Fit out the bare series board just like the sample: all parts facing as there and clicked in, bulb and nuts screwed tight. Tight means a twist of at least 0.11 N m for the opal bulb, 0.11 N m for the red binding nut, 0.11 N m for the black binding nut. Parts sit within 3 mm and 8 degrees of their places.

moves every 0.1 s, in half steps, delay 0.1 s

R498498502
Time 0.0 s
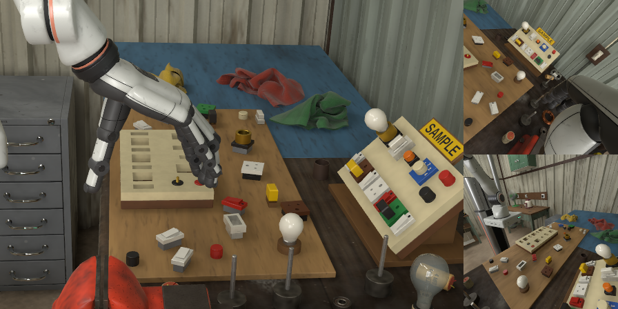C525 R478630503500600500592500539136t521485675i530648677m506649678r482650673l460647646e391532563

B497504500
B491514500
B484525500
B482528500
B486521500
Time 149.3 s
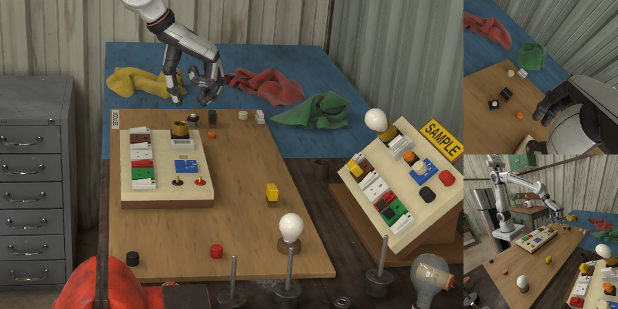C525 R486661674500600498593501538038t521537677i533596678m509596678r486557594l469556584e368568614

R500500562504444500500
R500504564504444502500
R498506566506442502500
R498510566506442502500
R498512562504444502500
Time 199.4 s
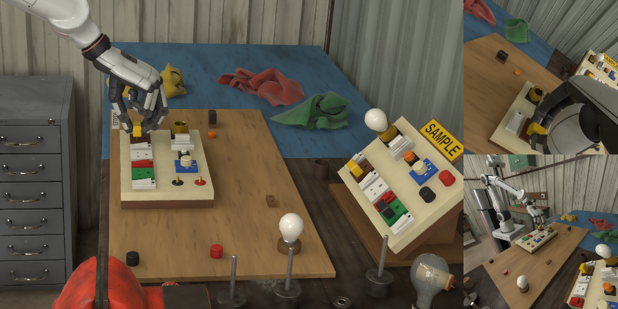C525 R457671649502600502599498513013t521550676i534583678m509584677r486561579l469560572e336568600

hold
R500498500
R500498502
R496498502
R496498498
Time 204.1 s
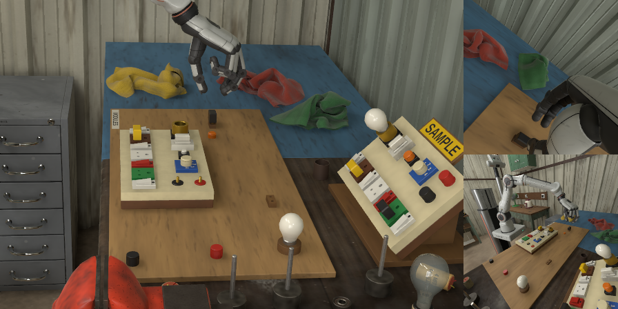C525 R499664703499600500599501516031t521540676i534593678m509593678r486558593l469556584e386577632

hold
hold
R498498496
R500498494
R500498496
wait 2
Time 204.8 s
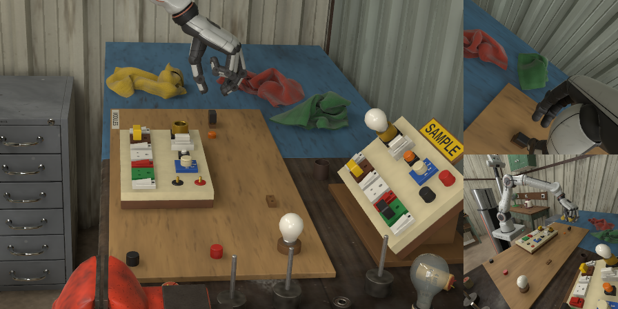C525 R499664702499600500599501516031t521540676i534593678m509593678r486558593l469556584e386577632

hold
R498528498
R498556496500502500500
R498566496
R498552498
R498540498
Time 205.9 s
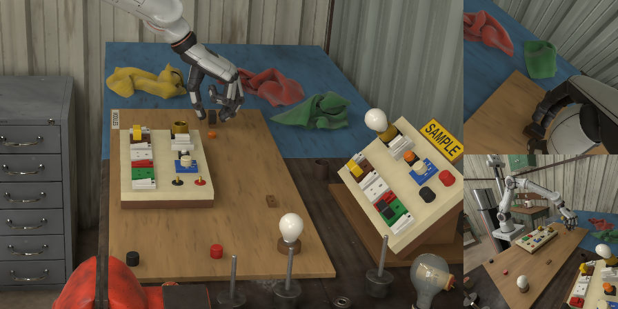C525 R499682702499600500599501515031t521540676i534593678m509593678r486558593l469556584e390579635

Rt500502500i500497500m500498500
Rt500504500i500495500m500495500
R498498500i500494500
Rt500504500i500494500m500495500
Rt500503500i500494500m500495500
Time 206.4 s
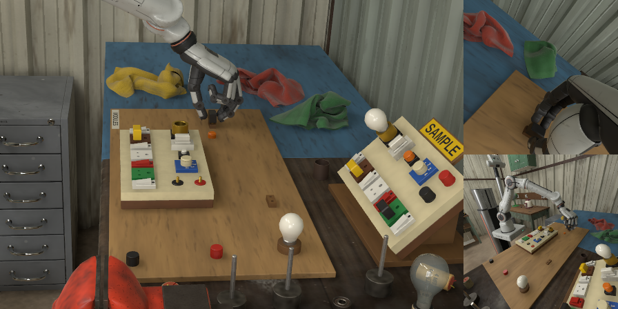C525 R499682702499600500599501515023t521544676i534588678m509588678r486558593l469556584e390579635

Rt500503500i500494500m500495500
Rt500503500i500494500m500495500
Rt500499500i500499499m500499500
Rt501506498i499496498m500498498r500500499l501500499
Rt501514496i498493497m499495497r500500496l501501496
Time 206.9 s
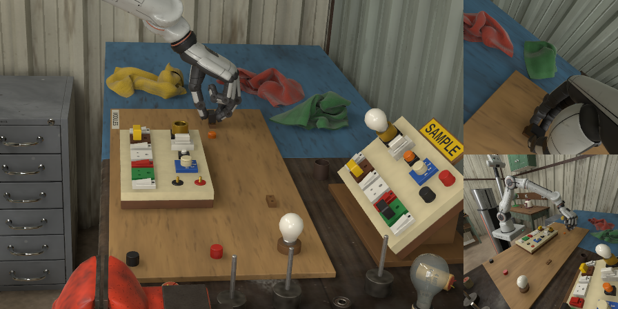C525 R499682702499600500599501515016t521545677i534583678m509583678r486558593l469556584e390579635

Rt502519495i498490497m499492497
Rr500500496l501501496
Ri498490497m500492497r500500496l501501497
R500498498r500501496l501501497
Rr500501496l500501497
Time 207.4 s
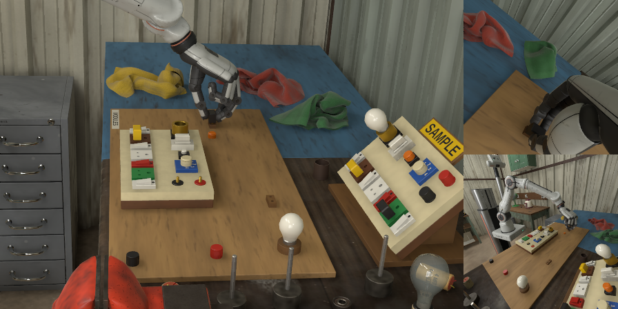C525 R499682702499600500599501515013t521548676i534582678m509583678r486558587l470557578e390579635

Rr500501496l500501497
hold
R500492498r500501496l500501497
R498486498
R498482498
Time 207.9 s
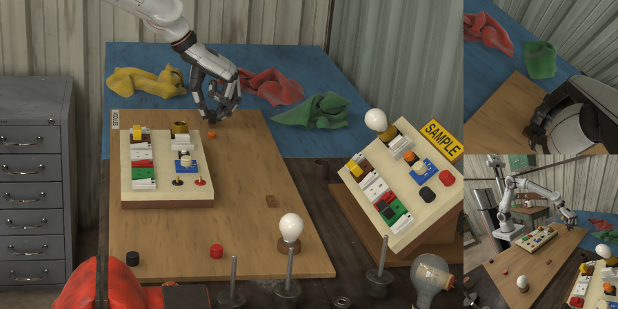C525 R499681702499600500599501515013t521548676i534582678m509583678r486559581l469559574e390579635

R498480498r499502498
R500480498
R500478498
R498470494
R494458486
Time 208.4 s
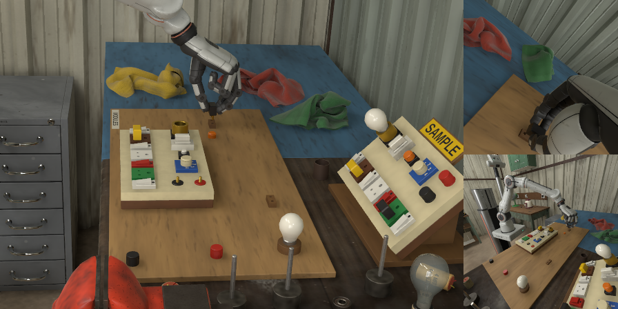C525 R499676702499600500599501515013t521548676i534582678m509583678r486561580l469559573e389578634

R488452468
R482456448
R476460426
R470466412
R466474402
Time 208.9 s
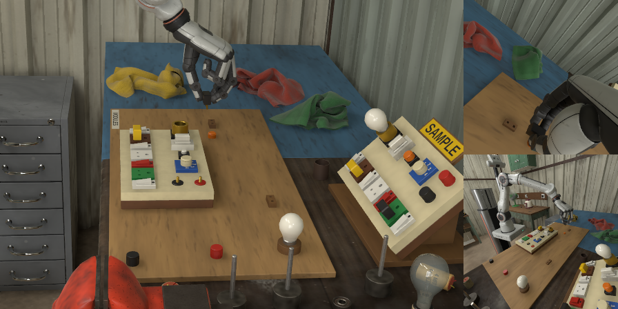C525 R494665689500600501599500515013t521548676i534582678m509583678r486561580l469559573e380573626

R464480398
R462484394
R462486394
R462490392
R462494394
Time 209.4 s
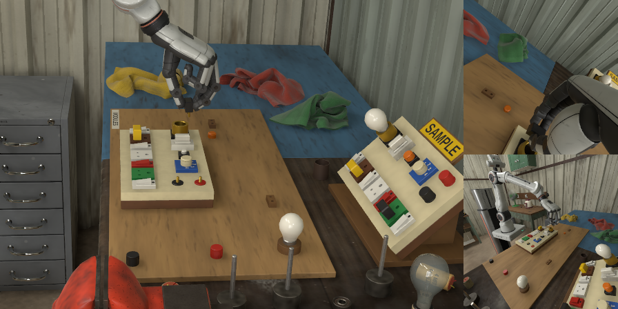C525 R484660661500600501599499515013t521548676i534582678m509583678r486561580l469559573e363567612

R462498394
R462500394
R462502396
R462504394
R464508394
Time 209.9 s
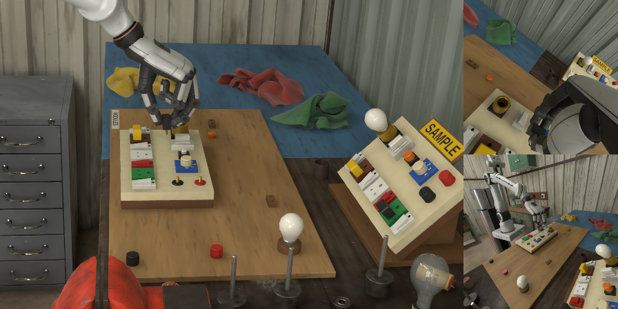C525 R474660633500600501599500515013t521548676i534582678m509583678r486561580l469559573e346566606

R466512394
R468518404
R472522416
R478524436
R486524456
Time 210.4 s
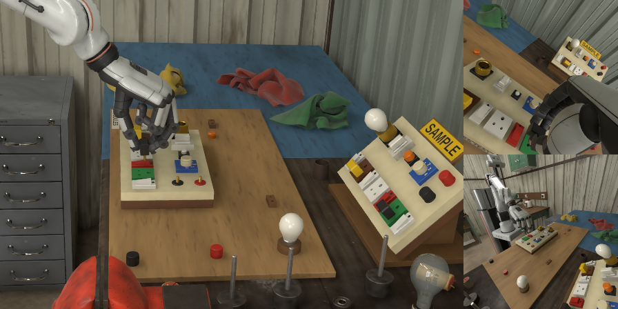C525 R465664608500600501599500515013t521548676i534582678m509583678r486561580l469559573e336568609

R492516476
hold
hold
hold
hold
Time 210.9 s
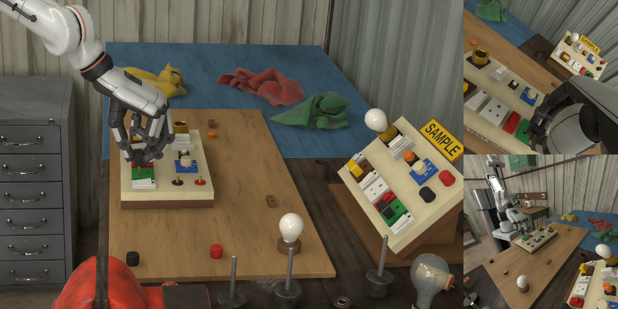C525 R464667603500600500599500515013t521548676i534582678m509583678r486561580l469559573e336568610

hold
R502500502
hold
hold
hold
R498504500500502498500
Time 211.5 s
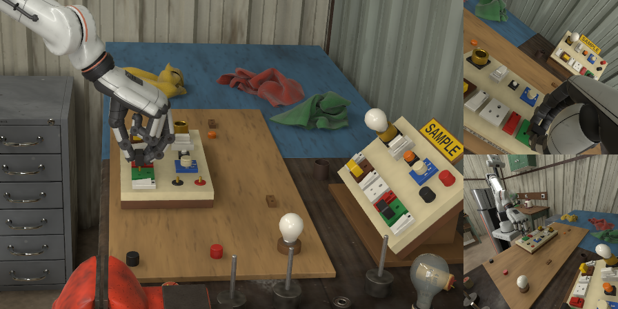C525 R464667604499600500599501515013t521548676i534582678m509583678r486561580l469559573e337567610

R498506500502502496500
R498508500
R498508500502500498500
R498510500
R500510500
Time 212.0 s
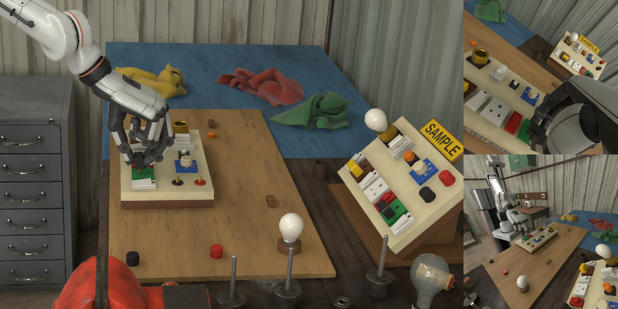C525 R464669604502600502599498514013t521548676i534582678m509583678r486561580l469559573e336568610

R500508500
R498506500
R498504500
hold
hold
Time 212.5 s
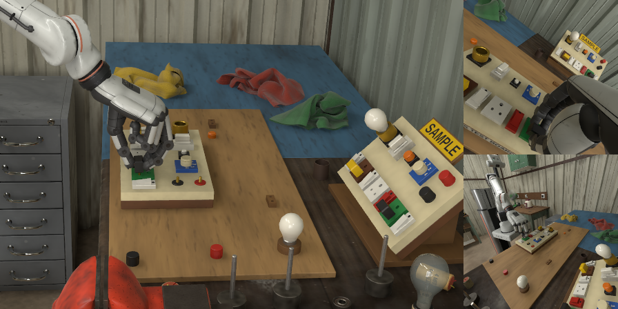C525 R464671604502600502599498514013t521548676i534582678m509583678r486561580l469559573e337567610

hold
R500504500
R500508500
R500510500
R500508500
R498510500
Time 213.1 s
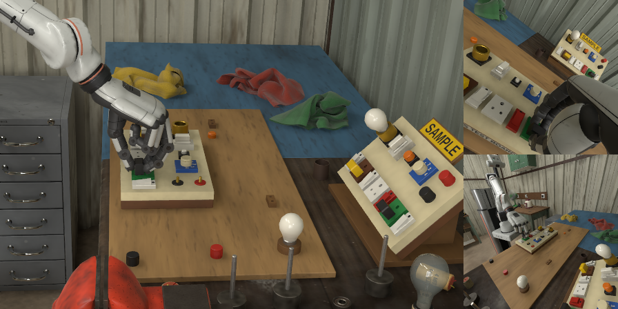C525 R464673604502600502599498514013t521548676i534582678m509583678r486561580l469559573e338567610

R498512500
Rt501515495m499491496
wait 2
R496508500t501508498i499495498m500495498
R496506500t500500501i500501500m501500500
R498506500t500499500m500501500
R498502500t500498500i500501500m500501500
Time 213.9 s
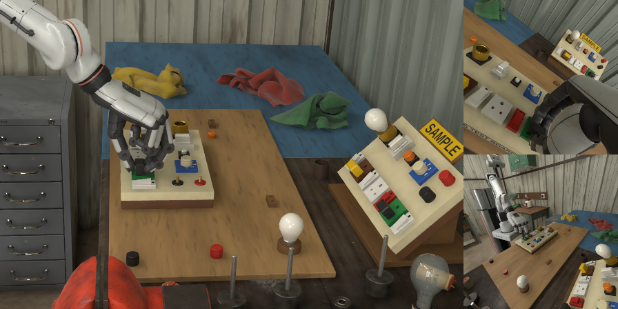C525 R464673604502600502599498514014t521548676i534583678m509584678r486561580l469559573e338567610

R496482500t500498500i500502500m500502500
R496460502t500497500i500502500m500502500
R504450518500502500500t500494500i499508499m500507499r500500504l501498503
R514454538500504500500t501496500r500498505l501496505
R528464558500506502500t501497500i500505500m500504500r500497510l501498507
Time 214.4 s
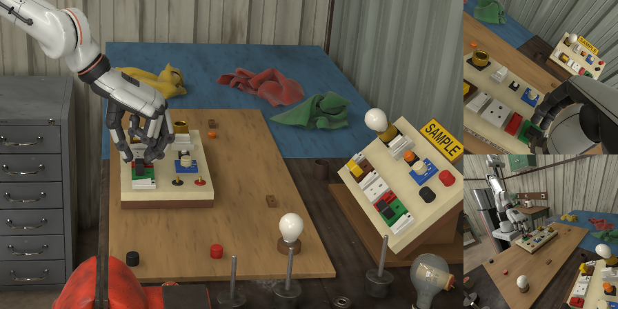C525 R464667606502600502599498513023t521544676i534588678m509588678r486560580l469559573e334568610

R536476574500508502500l500499504
R540486586500508500500i500499500r500500505l500500503
R540492592500508500500i500499500r500500503l500500502
R540496592500508500500r500500503l501500502
R542496592502508500500l501500502
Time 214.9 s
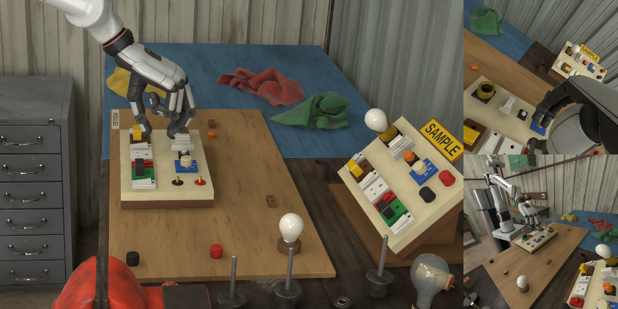C525 R473661626500600501600499506030t521541676i533592678m509592678r486558591l469556581e342567606

R542498592502508498500r500500502l501500502
R542500594502508498500l501500502
R540502594502508500500
R538504592502508500500
R538506592500508498500
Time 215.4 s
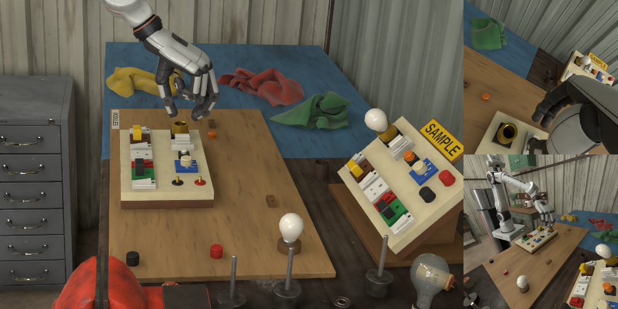C525 R485660651500600500600500498030t522541676i534592678m509592678r486558594l470556584e360566610

R540506592500508498500
R540508590502508500500
R538510586502508500500
R532514572502506498500
R524514554502504498500
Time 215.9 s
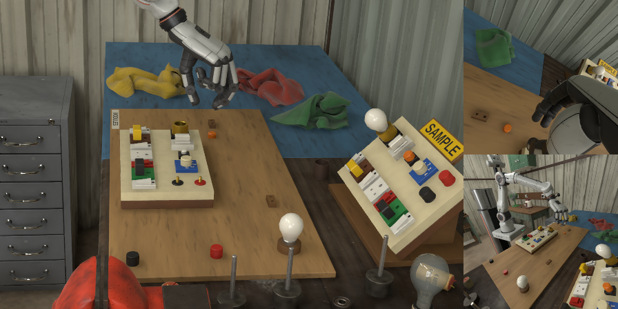C525 R496663677499600500599501489030t522541676i534592678m509592678r486558594l470556584e378571623

R512508528
R502500508
hold
hold
hold
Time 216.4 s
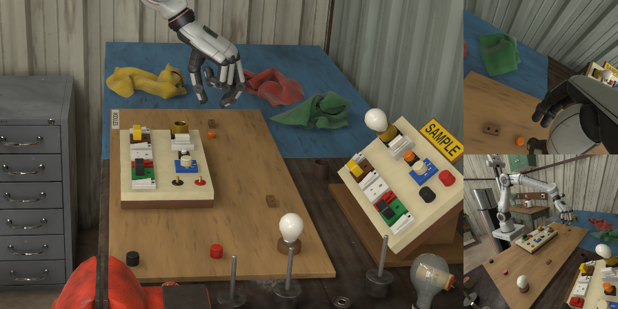C525 R499665684500600500599500488030t522541676i534592678m509592678r486558594l470556584e383574627

R500498498
hold
R500496496
hold
hold
hold
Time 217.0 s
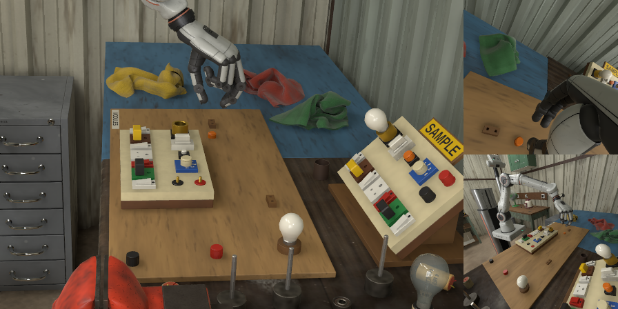C525 R499665684500600500599500488030t522541676i534592678m509592678r486558594l470556584e383574627

Rt500498501i500503501m499499500
Rt499487503i498517503m498490494
Rt499468503i494533503m498471466
Rt500456500i490546498m500470442
Rt501463497i491534495m501485444
Rt501475496i494520495m501499467
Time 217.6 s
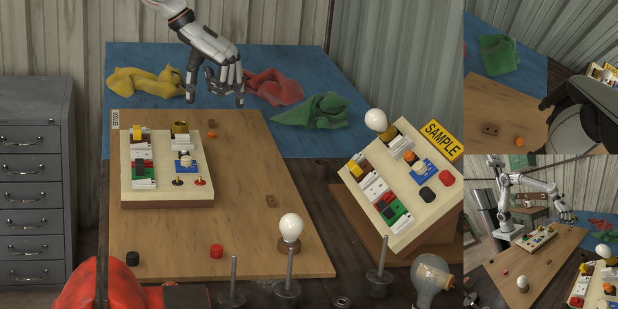C525 R499665684500600500599500488075t521502679i525637680m508560628r486558594l470556584e383574627

Rm501502487
Rm501501495
hold
Rm500500499
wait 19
Rt500502501i500499500
R498500498t500512501i500494501
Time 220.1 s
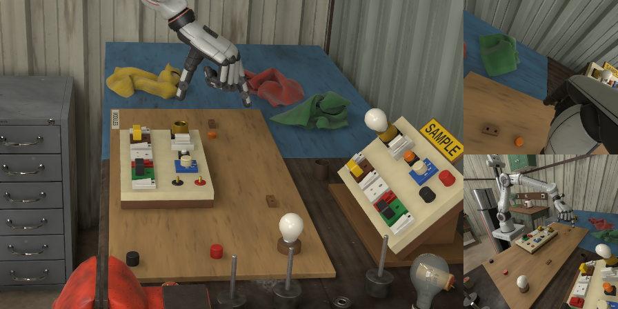C525 R499665684500600500599500488099t521485675i522647677m509562605r486558594l470556584e383574627

R498502498t500517501i500489501
R498502498i500492499
Rt500511500i500493499
R498500498t500512500i500492499
R500500498t500514500i500488500
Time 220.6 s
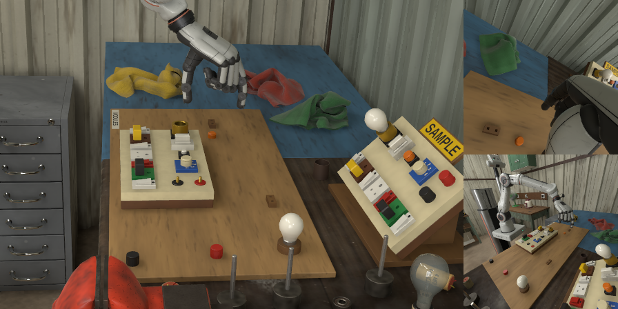C525 R499666684500600500599500488070t522505676i522632678m509562605r486558594l470556584e383574627

R500502498t500512500i500488500
Rt500510497i500488499
R498500498t500509491i500488492
R498500498t500509485i500488486
Ri501488481
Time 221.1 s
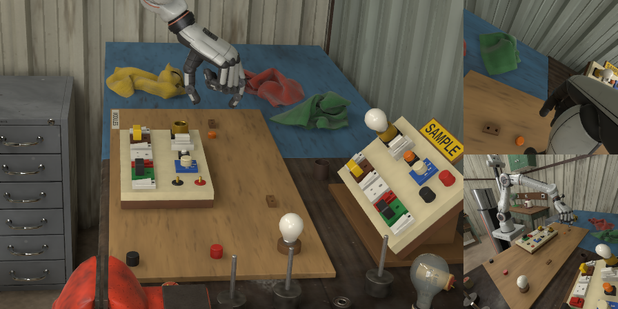C525 R499666684500600500599500488039t522525670i522609673m509562605r486558594l470556584e383574627

R498506498t501504490i502490487
R498530496t502508492i502490494
R498556494t501508496i500497500
R496574494t500504497i500500499m500500499r500500499
R496576496t500497499i501497499m500500501r500499500
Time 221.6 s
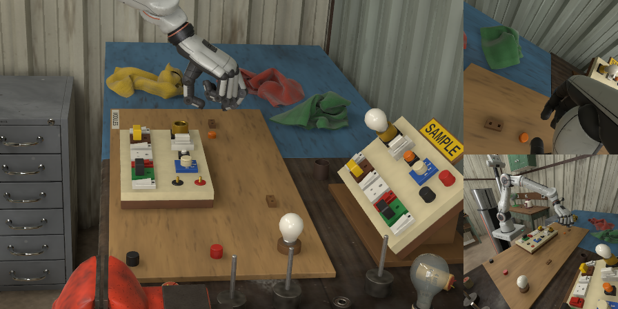C525 R499675683500600500599500488022t523536656i524596657m509562605r486558594l470556584e385575628

R496566496t501501499m500500501
R496552496i500499500
R496538496t501508499i500497499m500500498r500501498l500500499
R498532496t500502500i500499500m500500499r500501500l500500501
R498518498t500501500l500500501
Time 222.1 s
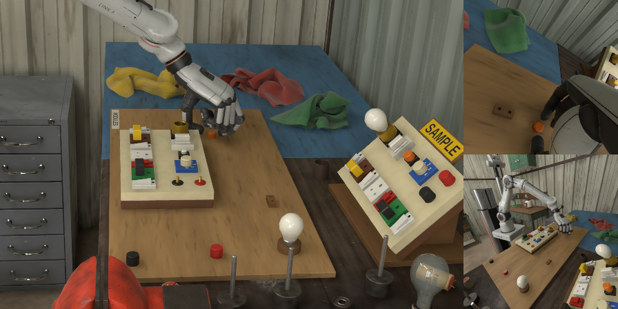C525 R498691683499600500599501488016t524539654i525592656m509562605r486557593l470556584e389577631

Rt500504499i501495499m500500498r500500497l500500498
R498502498t501509497i501492497m500500495r500500496l501500496
Ri501492498r500500496l501501496
Rt500504500i500496500m500500495r500500496l501501496
R498496502t500499502i500500502m500500496r500500496
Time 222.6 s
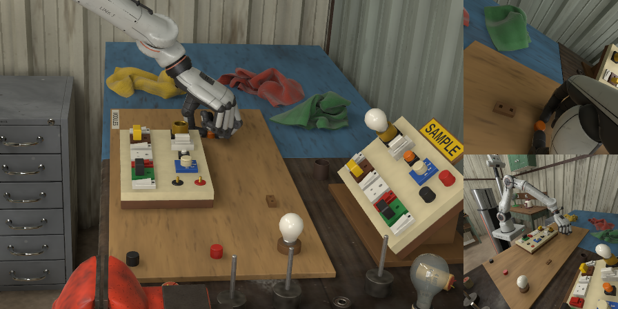C525 R499692683500600500599500488005t525547652i526585653m509562600r486557589l470556580e390578631

R498498504t500499501m500500496r500501496l501501497
Rt500501500i500499501m500500496r500501496l500501497
R500500500t500503500i500498501m500500496r500501496l500501497
R500498500i500498500m500501497r499501497l500501497
Rt500503500i500498500m500502498r499502498
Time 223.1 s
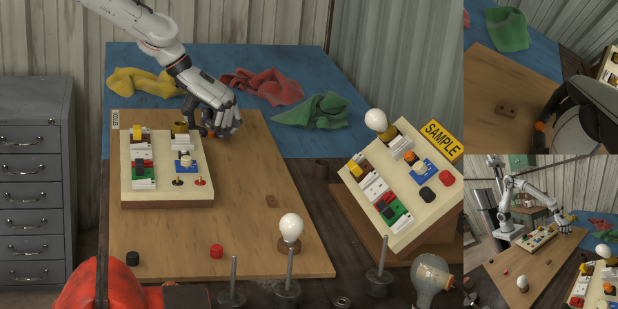C525 R499692683500600500599500488005t525546654i526584655m509562593r486558583l470558575e390578632

Rt500503499i500497500
hold
Rt500503499
Rt500504499
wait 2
R500494498
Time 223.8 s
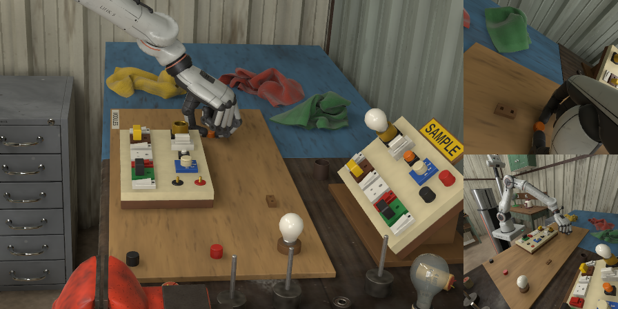C525 R499692683500600501599500488005t524547654i525584656m509564591r486560582l469559574e390578632

R500490498
R500484498
R498478498
R498466494t501502499
R496458490t500501500i500498499m500499502r500500501l500499502
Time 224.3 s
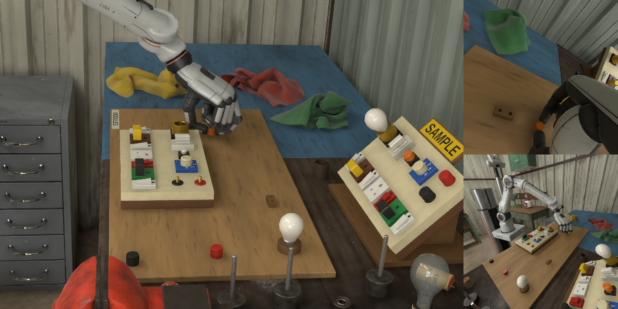C525 R499689683500600501599500488005t524547654i525584656m509564591r486560582l469559574e389577631

R494452478m500499503r500499502
R490452466m500499504r500499503l501499503
R486452446
R482454432
R478460416
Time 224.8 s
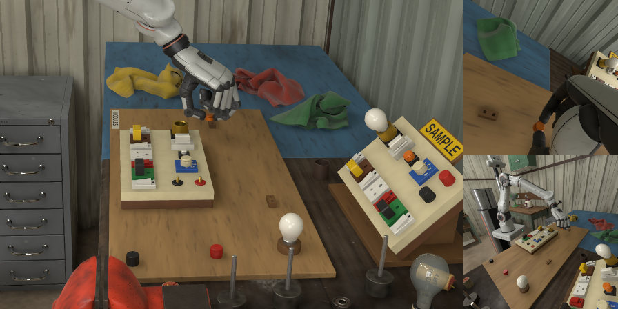C525 R497677676500600501599500488005t524547655i525584656m509562595r486559585l470557577e382573625

R474468408
R472476404
R472484404t501503499i501496498
R474492404r500500499
R474498406498500502500t501504499m500500499r500501498l500500499
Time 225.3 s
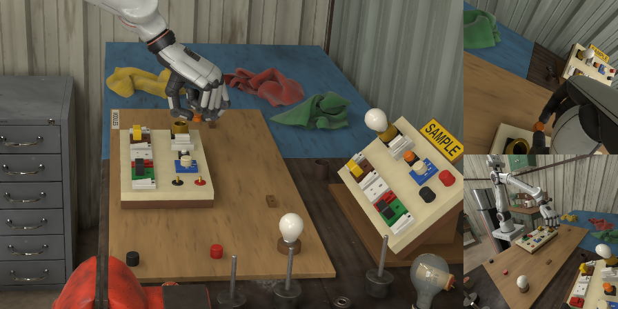C525 R490669652500600501599500488005t524547655i525584656m509562595r486559585l470557577e367567613

R476512416m500501497l500501498
R480526430498498500500r500501498l500501498
R486532452r500501498
R492528474m500500499
R496516490
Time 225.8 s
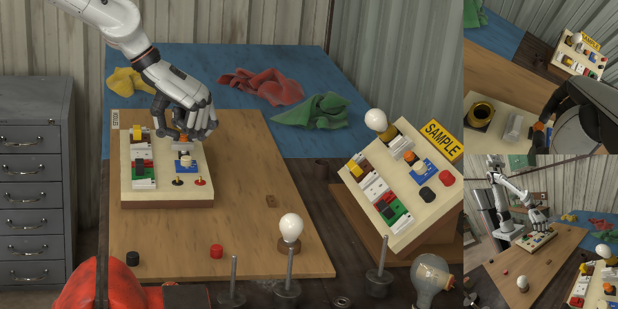C525 R484674631500600501599500489005t525547655i526583656m509563593r486560583l469558575e359566608

Rt500503499
Rt500502499i500497499m500500501r500499501l501500501
Rm500499503r500499502l501499502
Rr500499502
Rm500500503r500499502
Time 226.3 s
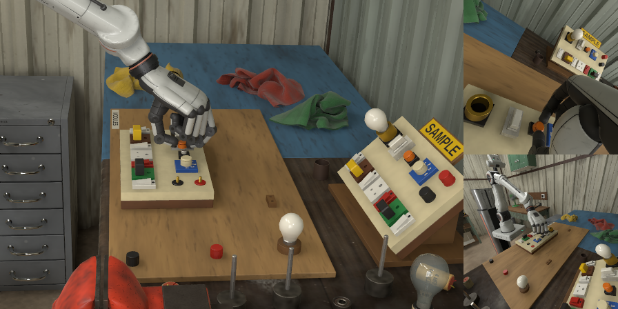C525 R484676630500600500599500489005t525547655i525583656m509563593r486559583l470558576e360566609

hold
R498500500
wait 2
R500498500
hold
R502500498500500502500
R504502496502500506500
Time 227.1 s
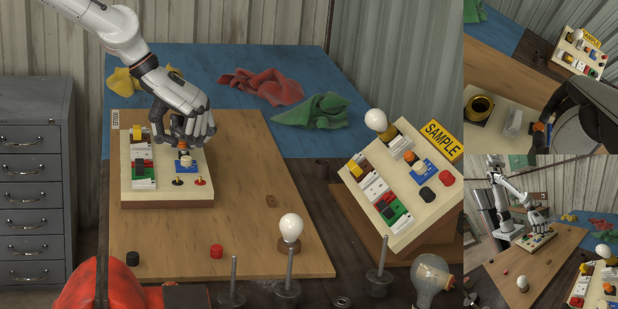C525 R484676630500600500599500489005t525547655i525583656m509563596r486558585l470557577e360566609

R504502496504500508500
R504504496502500506500
R502504498
R500506498502500502500
R500506498
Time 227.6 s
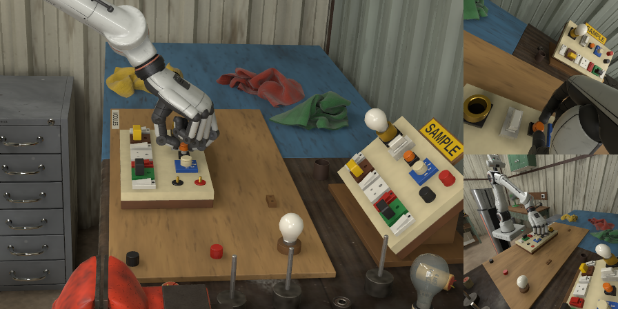C525 R485677630495600501599505489005t525547655i525583656m509563596r486558585l470557577e363567609

R500506498
R498504500
hold
hold
Ri500498499l500500501
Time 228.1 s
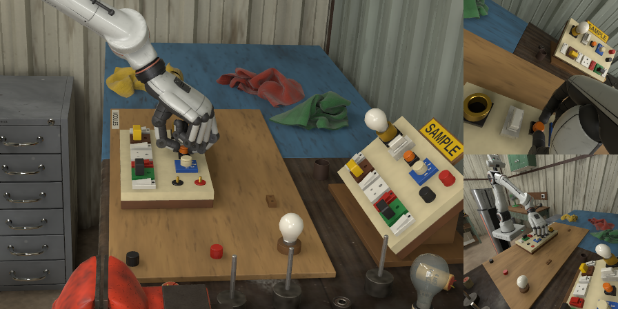C525 R485679630494600502599506489005t525547655i525584656m509563596r486558585l470557577e364567609

Rt500501500i500499500
Rt500499500i500501500l500500499
R500500498t500498500i500501500l500500499
Rt500498500i500502500
Rt500497500i500502500
